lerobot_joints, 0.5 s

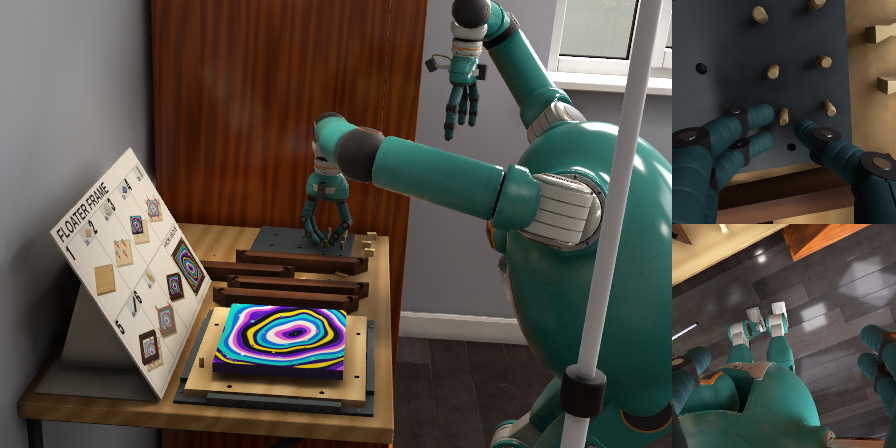R joints 146 83 -69 129 -42 101 5, 281 -177 283, 0 0 -100, -17 -99 0, 113, tips 0 -65 145, 12 64 147, -12 65 146. L joints 122 26 -87 72 -78 81 -116, 525 -69 39, 0 0 -100, -99 11 0, 15, tips 0 17 146, 12 -16 147, -12 -15 147. Torso joints 401. Base. Camera 123 1587 736, 21 -91 -36, -97 -24 5
{"right_j1.pos": 146.3, "right_j2.pos": 83.1, "right_j3.pos": -69.3, "right_j4.pos": 129.4, "right_j5.pos": -41.7, "right_j6.pos": 101.0, "right_j7.pos": 5.1, "right_grip.pos": 89, "right_thumb_x.pos": 0.0, "right_thumb_y.pos": -65.1, "right_thumb_z.pos": 145.3, "right_index_x.pos": 11.5, "right_index_y.pos": 64.4, "right_index_z.pos": 146.8, "right_middle_x.pos": -11.5, "right_middle_y.pos": 64.9, "right_middle_z.pos": 146.3, "left_j1.pos": 122.0, "left_j2.pos": 25.9, "left_j3.pos": -87.4, "left_j4.pos": 72.1, "left_j5.pos": -77.9, "left_j6.pos": 81.2, "left_j7.pos": -115.7, "left_grip.pos": 12, "left_thumb_x.pos": 0.0, "left_thumb_y.pos": 16.7, "left_thumb_z.pos": 145.5, "left_index_x.pos": 11.5, "left_index_y.pos": -15.6, "left_index_z.pos": 147.0, "left_middle_x.pos": -11.5, "left_middle_y.pos": -15.2, "left_middle_z.pos": 146.9, "t1.pos": 401.4, "forward.pos": 0.0, "left.pos": 0.0, "turn_left.pos": 0.0}

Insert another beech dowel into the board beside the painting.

{"right_j1.pos": 146.3, "right_j2.pos": 83.1, "right_j3.pos": -69.3, "right_j4.pos": 129.3, "right_j5.pos": -41.7, "right_j6.pos": 101.0, "right_j7.pos": 5.1, "right_grip.pos": 89, "right_thumb_x.pos": 0.0, "right_thumb_y.pos": -65.3, "right_thumb_z.pos": 145.3, "right_index_x.pos": 11.5, "right_index_y.pos": 63.9, "right_index_z.pos": 146.5, "right_middle_x.pos": -11.5, "right_middle_y.pos": 64.9, "right_middle_z.pos": 146.2, "left_j1.pos": 121.3, "left_j2.pos": 25.7, "left_j3.pos": -87.7, "left_j4.pos": 72.1, "left_j5.pos": -78.4, "left_j6.pos": 80.5, "left_j7.pos": -115.6, "left_grip.pos": 5, "left_thumb_x.pos": 0.0, "left_thumb_y.pos": 12.2, "left_thumb_z.pos": 145.5, "left_index_x.pos": 11.5, "left_index_y.pos": -10.1, "left_index_z.pos": 147.0, "left_middle_x.pos": -11.5, "left_middle_y.pos": -9.7, "left_middle_z.pos": 146.9, "t1.pos": 401.4, "forward.pos": -0.1, "left.pos": 0.1, "turn_left.pos": 0.0}
